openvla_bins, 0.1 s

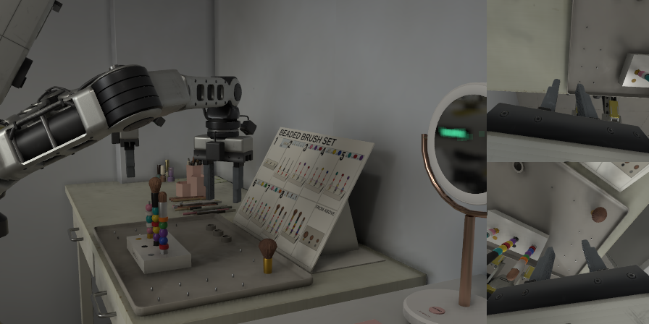R -40 68 1053, 0 99 16, 91 7 -42, 50. L -300 25 1376, 1 99 16, 24 15 -96, 30. Base. Camera 1147, 0 -99 -16

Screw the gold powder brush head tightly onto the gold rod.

136 133 127 128 90 122 117 128 128 128 128 128 128 69 128 128 128
